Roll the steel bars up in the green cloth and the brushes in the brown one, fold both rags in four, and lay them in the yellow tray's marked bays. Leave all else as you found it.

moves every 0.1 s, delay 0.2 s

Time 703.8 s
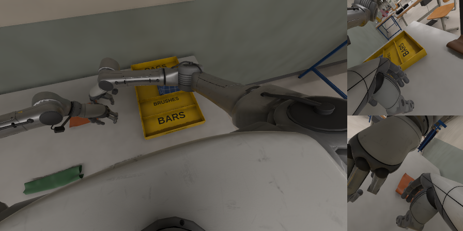C564 R403642331497600499405496468041t514522634i525580635m507580635r489543571e514591335 L412641304496600500405496468041t514478634i525421635m507421635r489456571e346551232

R489501482 L489502483
R495500490500499501500 L495501491
hold
hold
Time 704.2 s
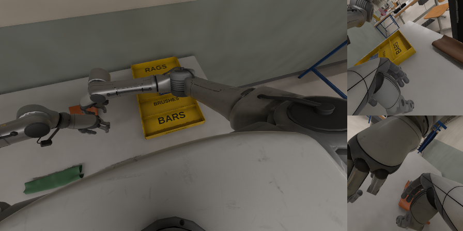C564 R396643321495600499406495468041t514522634i525580635m507580635r489543571e509593331 L405643295495600499406495467041t514478634i525421635m507421635r489456571e346547225

R502499500
hold
hold
hold
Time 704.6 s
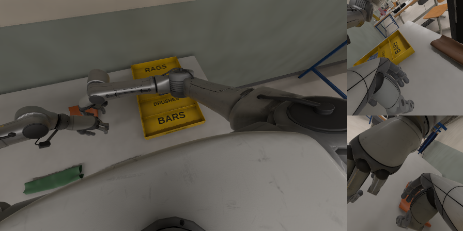C564 R396643321495600499406495467041t514522634i525580635m507580635r489543571e509593331 L405643295495600499406495467041t514478634i525421635m507421635r489456571e346547225

R502499500
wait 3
B503501500
B511505500
B523510500
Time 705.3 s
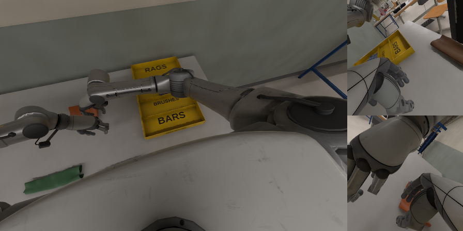C564 R396643321495600499406495467041t514522634i525580635m507580635r489543571e509593332 L405643295495600499406495467041t514478634i525421635m507421635r489456571e345547225

B535516500
B543519500
B548521500
B548521500
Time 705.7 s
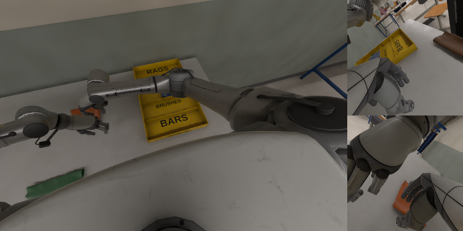C564 R395643322495600499406495467041t514522634i525580635m507580635r489543571e506593334 L404643296495600499406495467041t514478634i525421635m507421635r489456571e343547228

B545520500
R504497497 B538517500
B528513501
B516507500
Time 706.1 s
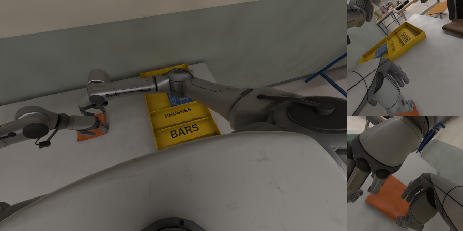C565 R396643321495600498406495467041t514522634i525580635m507580635r489543571e508593332 L405643294495600499406495467041t514478634i525421635m507421635r489456571e345546225

hold
hold
hold
hold
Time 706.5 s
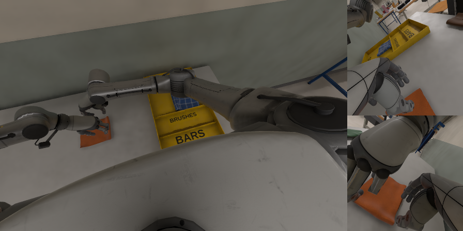C565 R397643320495600499406495467041t514522634i525580635m507580635r489543571e510593331 L405643294495600499406495467041t514478634i525421635m507421635r489456571e346546224

hold
hold
hold
hold
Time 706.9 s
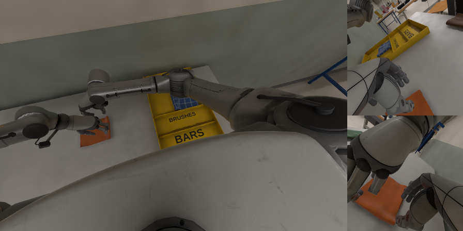C564 R396643321495600498406495467041t514522634i525580635m507580635r489543571e509593331 L405643295495600499406495467041t514478634i525421635m507421635r489456571e346547225

hold
hold
R501501500 L501502500
R501504499 L502504499
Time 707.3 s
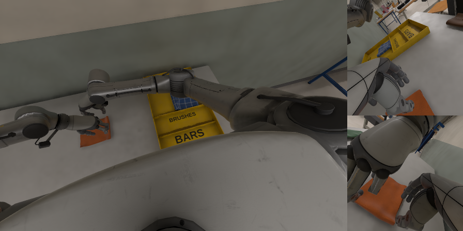C564 R396643321495600499406495467041t514522634i525580635m507580635r489543571e509593331 L405643295495600499406495467041t514478634i525421635m507421635r489456571e345547225

R502508499 L503508499
R503511499 L503511499
R503513500 L503514499
R503514500 L503515499
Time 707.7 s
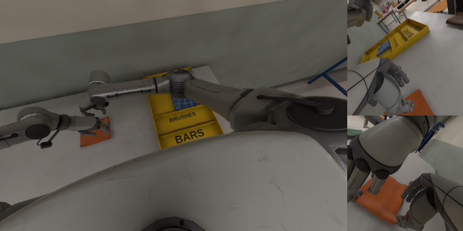C564 R396646321495600499406495467041t514522634i525580635m507580635r489543571e509595330 L405646295495600499406495467041t514478634i525421635m507421635r489456571e346549226

R502515500 L503515499
R502516499 L502515499500499500500
R503516499 L503516498
R502515499 L502516498
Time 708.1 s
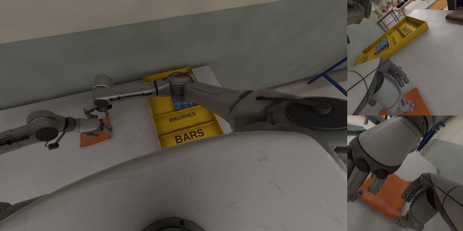C564 R397652321495600499406495467041t514522634i525580635m507580635r489543571e509597328 L406653295495600499406495467041t514478634i525421635m507421635r489456571e346554227

R502513499 L502514499
R502512499 L502512499
R502510500 L502509500
R501506499 L502506500
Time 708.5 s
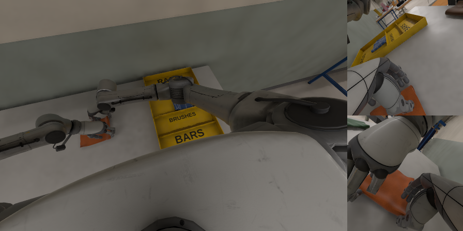C564 R397659321495600498406495467041t514522634i525580635m507580635r489543571e509600326 L406659294496600498406495466041t514478634i525421635m507421635r489456571e346559228

R501502499 L501503499
hold
L501500499
Li500499500
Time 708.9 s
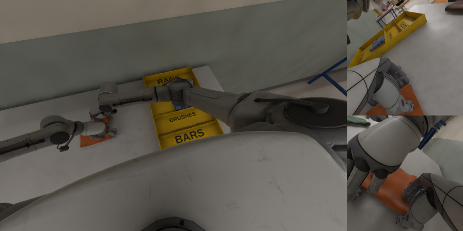C564 R397662321495600499406495467041t514522634i525580635m507580635r489543571e509601326 L406662294495600498406495466041t514478634i525421635m507421635r489456571e347560228

Rt500502500i500499500m500499500 Lt500499500i500501500m500502500
R500499499t501505500i500495500m500495500e496495502 L500500499t501495500i500505500m500505500
R499500499t501509500i500492500m500492500e495492503 L499500498t501492500i500508500m500509500
R499499499t502510500i500490500m500490500e494491503 L498500498t502489500i500511500m500510500
R499499498500499500500t500502500i500499500m500499500e494491502 L499500498t502490500i500505500m500505500
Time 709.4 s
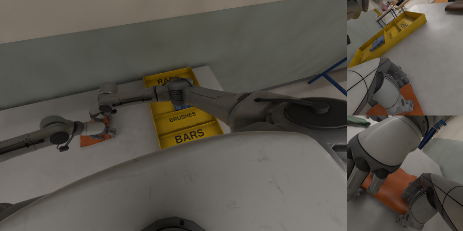C564 R396662321495600499406495467033t515527634i525575635m507575635r489543571e508599326 L405662294495600498406495466034t514476634i525425635m507426635r489456571e346560228

R498499498t501508498i500496499m500496499r500500498e494492502 L499500498t501496500i500505500m500505500
R498499499t501514496i499493498m500493498r500500497e494492502 L498500498t501496500i500503500
R498499499t501517495i499491498m500491497r500500497e494492502 L498500497t500500499i500501500m500501500
R498498499t500511497r500500497e494491502 L498500497t501493498i500503499m500504498r500500499
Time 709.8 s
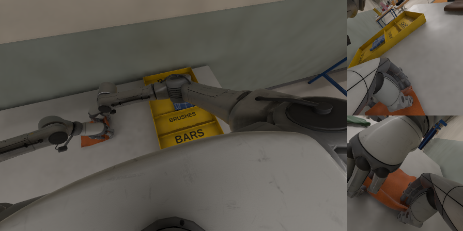C564 R395662321495600498406495466016t516536633i525569635m507569634r489543570e506596328 L404661294495600498406495466020t515468634i525432635m507432636r489456571e346559228

R499499497t500507498i500496499m500496499r500500497e494492502 L498500497t501487497i499506498m500507497r500500497
R499498498t499505499r500500497e494491502 L498500498t501483496i499508498m500509497
Rt499505499i500497500r500500497e495493501 Lt501487496r500500497
R500499499t499505499i500496500m500497500r500501497e495493501 Lt500490497i500504499r500500497
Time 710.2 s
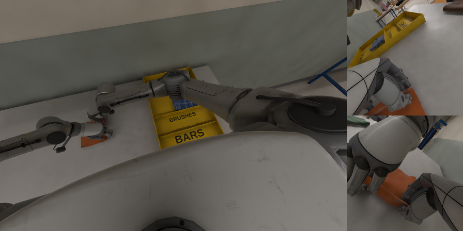C564 R394662320495600498406495466001t518546631i525563633m507563633r489544566e505592329 L403661293495600498406495466007t517460632i525437634m507437634r489456569e346558227

Rt499503499r500501497e496495501 L501500499t500496499r500500497
Rt499501500i500498500m500498500r500501497 Lt499499500i500501500m500501500r500500497
Rt499499501m500499500 Lt499501500r500499497
Rt499498501i500500501m500500501r500501499 Lt499502501i500500501m500500501r500499497
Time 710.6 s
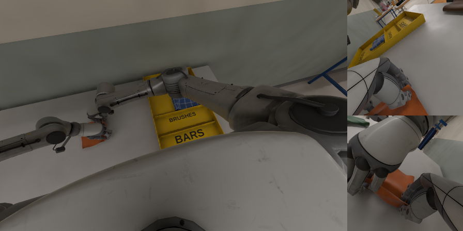C564 R394662320495600498406495466001t518545631i525562634m507562634r489545562e504590330 L403661293495600498406495466003t517457632i525438634m507439634r489456565e346558227

Rt499497501r500501501 Lt499503501r500499499
Rr500500502 Lt499503501i500499500r500499501
Rt499498501r500499503 Lr500500502
Rr500499503 Lt499502501r500501503
Rt499499501m500501500r500499503 Lt499502501r500501503
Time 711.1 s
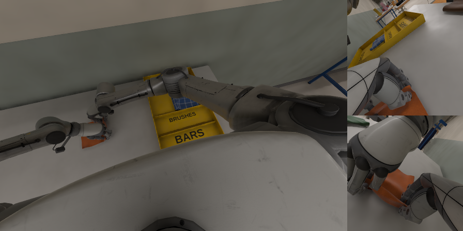C564 R394662320495600498406495466004t517542633i525562635m507562635r489545563e504590330 L403661293495600498406495466006t517460633i525437635m507438635r489455564e346558227

Rr500500503 Lr500501503
Rr500500503 Lt499503501
Li500500501r500500502
Rt500504499i500498500m500497500 Lt500498500i500503500m500502500
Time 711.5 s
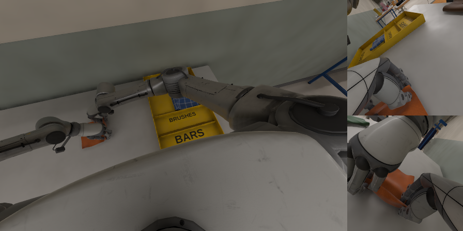C564 R394662320495600498406495466006t517540634i525562635m507563635r489544567e504590330 L403661293495600498406495466007t517460633i525437635m507438635r489456567e346558227

Rt501510496i499495498m499495498r500500499 Lt500492498i499505499m499504498r500499499
Rt501516494i499493497m499492497r500500497 Lt501486495i499508497m499507496r500500497
Rt501514495i499493497 Lt501486495i499507497m499507496r500500497
Rt501512496r500500497 Lt501487496i499507498r500500497
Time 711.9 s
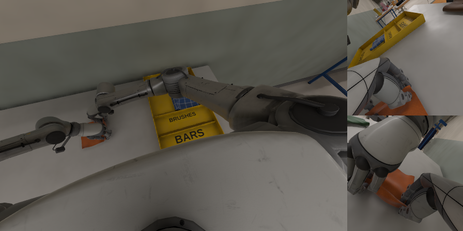C564 R394662320495600498406495466000t518544633i525560635m507560634r489544567e504590330 L403661293495600498406495466004t517459633i525439635m507439635r489456568e346558227

Rt501512496r500501497 Lt501488496m500506498r500499497
Rt501512496 Lt501488496
Rt501512496r500501497 Lt501487496m500507498r500499497
Rt501512496 Lt501487495r500499497
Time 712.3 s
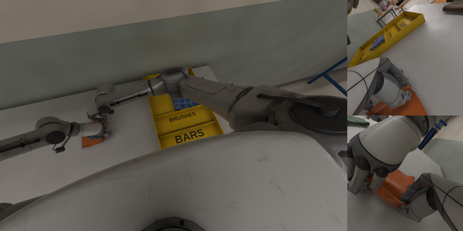C564 R394662320495600498406495466000t518545633i525560635m506559634r489545563e504590330 L403661293495600498406495466002t517458633i525440635m506440634r489455564e346558227

Rt501512495m500494498r500501498 Lt501486495i499507497
Rt501512495 Lt501486495m500507497r499499498
R501498500t501512495 L501499499t501486495
R501496499t501512495 L501497499t501486495
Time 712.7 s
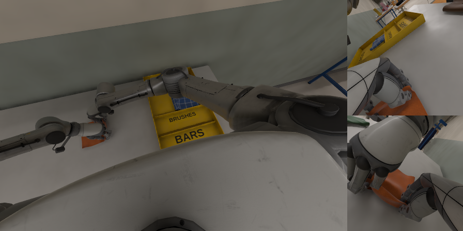C564 R394662320495600498406495466000t518545633i525561635m507559634r489546561e504590330 L403661293495600498406495466002t517458633i525440635m507441635r489454560e346558227

R500492499500500499500t501512495 L501493499500500499500t501486495
R500489499501500498500t501512495 L501489499t501486495
R499486499t501512495 L501487499501500498500t501486495
R499485498501500499500t501512495 L500486499t501486495
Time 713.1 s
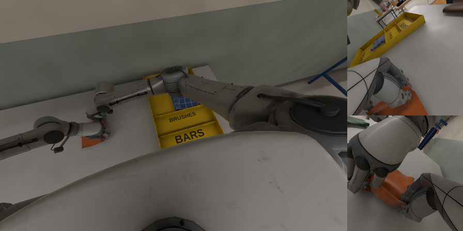C564 R393659320497600499406496466000t518545633i525561635m507559634r489546560e504589330 L403659293496600498406496466001t517458633i525440634m507441635r488454560e346556226

R499485498500500499500t501512496 L499485499t501486495
R499485498500500499500t501512496 L499485498500500499500t501486495
R499485498t501512496 L499485498t501486495
R498485498t501512495 L498485499t501486495
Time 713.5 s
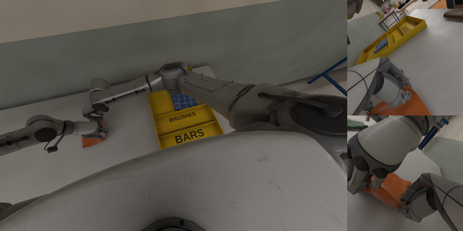C564 R392653320498600499406498466000t518545633i526561635m507559634r489546560e502586332 L402653293498600499406498466001t517458633i525440634m507441635r488454560e346552224

R498485498t501512495i498492498 L499486499t501486495
R498486498t501512495 L499487498t501486495
R499489498t501512495 L499489498t501486495
R500492499t501513495 L500492499t501486495
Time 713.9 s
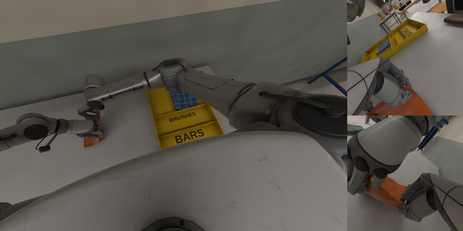C564 R391648319498600499406498466000t518545633i525560635m507559634r489546560e502583333 L401648292499600500406498466001t517458633i525440634m507441635r488454560e346547222

R501495499t501513495m500494497 L500495499t501486495
Rt501513495 Lt501486495
Rt501513495 Lt501486495
Rt501513495m499494497 Lt501486495
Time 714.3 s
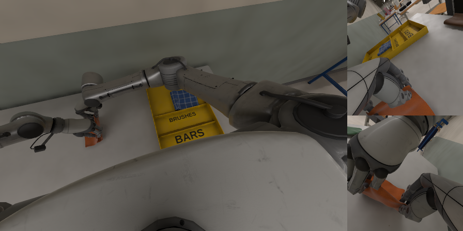C564 R391646319498600499406498466000t518545633i525560635m507558634r489546560e501582333 L400646292499600499406498466001t517458633i525440634m507441635r488454560e346546221

Rt501513495 Lt501486495
Rt501513495 Lt501486495
Rt501513495 Lt501486495
Rt501513495 Lt501486495
R502500500t501513495 L503500500t501486495
R504502500t501513495 L504503500t501486495
R507506501t501513495 L506506501t501486495
R509509502t501513495 L509509502t501486495e500507510
R510511503t501513495 L511511503t501486495e500509511
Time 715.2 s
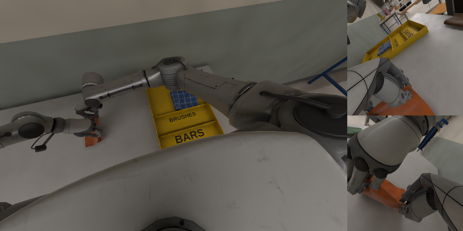C564 R391647319498600499406498466000t518545633i525560635m506558634r489546560e503583333 L401647292499600499406499466001t517458633i525440634m507441635r488454560e346547222

R511512503t501513495 L511513503t501486495e501514511
R511514502t501513495 L510514502t501486495
R510514502t501513495 L510514502t501486495
R509514502t501513495 L509514502t501486495
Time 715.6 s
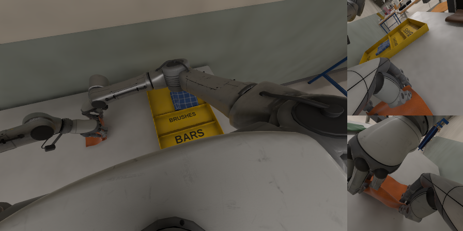C564 R395652321498600499406498466000t518545633i525560635m506558634r489546560e506586334 L405652294499600499406498466001t517458633i525440634m507441635r488454560e346552226

R508514502t501513495 L509514502t501486495
R507511501t501513495 L507511501t501486495
R505507501t501513495 L505508500t501486495
R504504500t501513495 L504504500t501486495
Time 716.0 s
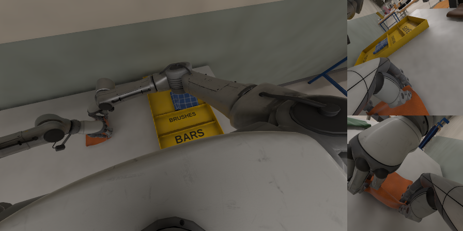C564 R398658322498600499406498466000t518545633i525560635m506558634r489546560e508589333 L408658295499600499406498466001t517458633i525440634m507441635r488454560e346558229

Rt501513495 Lt501486495
Rt501513495 Lt501486495
Rt501513495 Lt501486495
Rt501513495 Lt501486495
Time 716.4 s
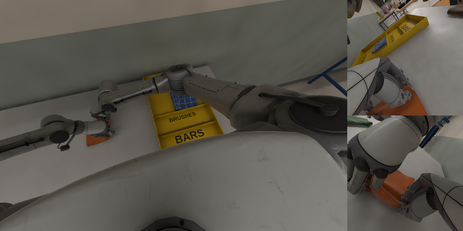C564 R399660322498600499406498466000t518545633i525560635m506558634r489546560e509590333 L409660295499600499406498466001t517458633i525440635m507441635r488454560e347559229

Rt501513495 Lt501487495i499507498
R502499500t499505498i500500499m500502499r500500501 L502499499t500495498i499500500m499499499r501501502
R503499500t496483502i501518502m501520502r500499505 L503499500t496516501i501482502m500481501r501502506
R504499500t494464502i501533501m500534502r500497508 L504499500t494533501i501469501m500466501r501502507
R504499500t494462501i500529501m500529502r500499506 L505499501t494536501i500473501m500471501r500501506
R504499500i500521498m500521499r500499506 Li499479499m500479499r500501506
R504498500 L504499500r500501505
